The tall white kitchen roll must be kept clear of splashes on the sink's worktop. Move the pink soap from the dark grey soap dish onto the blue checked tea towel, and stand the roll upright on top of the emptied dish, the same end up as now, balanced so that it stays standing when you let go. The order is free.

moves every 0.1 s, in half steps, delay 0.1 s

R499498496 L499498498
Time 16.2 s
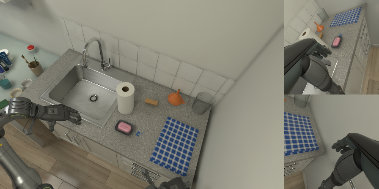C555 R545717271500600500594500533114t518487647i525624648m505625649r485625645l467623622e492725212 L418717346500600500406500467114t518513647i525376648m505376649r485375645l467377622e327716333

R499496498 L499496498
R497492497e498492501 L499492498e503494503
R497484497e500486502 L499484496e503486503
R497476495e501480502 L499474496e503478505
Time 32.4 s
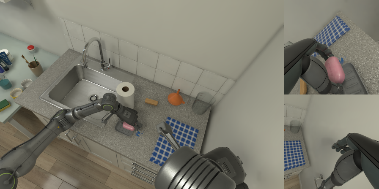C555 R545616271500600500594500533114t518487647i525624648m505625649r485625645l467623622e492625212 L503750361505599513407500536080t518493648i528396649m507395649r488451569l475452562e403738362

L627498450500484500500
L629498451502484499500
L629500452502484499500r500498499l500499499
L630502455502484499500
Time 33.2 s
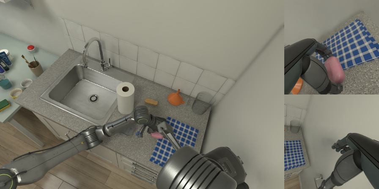C555 R546617271500600500594500533114t518487647i525624648m505625649r485625645l467623622e492625212 L543751349502599512402499520080t518493648i528396649m507395649r488449567l474451561e447739336

L627514458503486497500
L610530462503488497500
L587546471503490497500
L552558481
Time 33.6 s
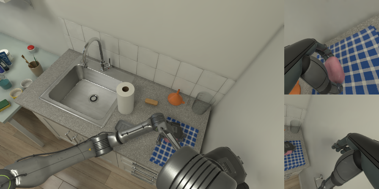C555 R546617271500600500594500533114t518487647i525624648m505625649r485625645l467623622e492625212 L567755342500599513401499511080t518493648i528396649m507395649r488449567l474451561e463730324

L525558491503496497500
L505550495
L498540500
L499522498
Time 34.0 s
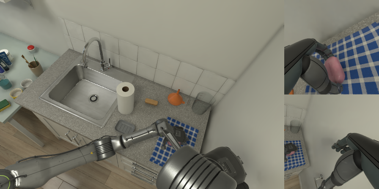C555 R545617272500600500594500533114t518487647i525624648m505625649r485625645l467623622e492625212 L572765341500599513400499509080t518493648i528396649m507395649r488449567l474451561e466730319

hold
hold
L497498497
hold
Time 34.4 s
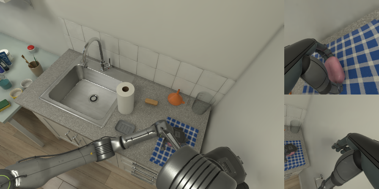C555 R545617271500600500594500533114t518487647i525624648m505625649r485625645l467623622e492625212 L572767341501599514400500509080t518493648i528396649m507395649r488449567l474451561e466731318

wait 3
L497496497
hold
hold
Lt500490500i499505500m501505499
L497496497t500497500i500502500m500502500
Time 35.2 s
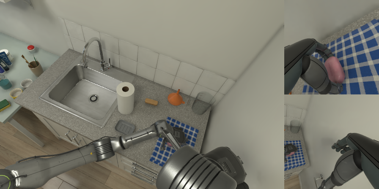C555 R545617272500600500594500533114t518487647i525624648m505625649r485625645l467623622e492625212 L572767341501599514400500509080t518493648i528396649m507395649r488449567l474451561e465731318

Lt500501500i500499500m500499500
hold
Li500499500m500499500
Lt500501500i500499500m500499500
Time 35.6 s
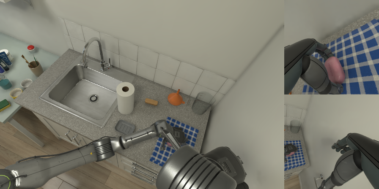C555 R545617272500600500594500533114t518487647i525624648m505625649r485625645l467623622e492625212 L572767341501599514400500509083t518495648i528395649m507394649r488449567l474451561e465732318

Lt500502500i500497500m500497500
Lt500506500i500493500m500493500r500501502l500502502
Li500495500m500495500r500504504l500501504
Lt500503500r500502507l501503505
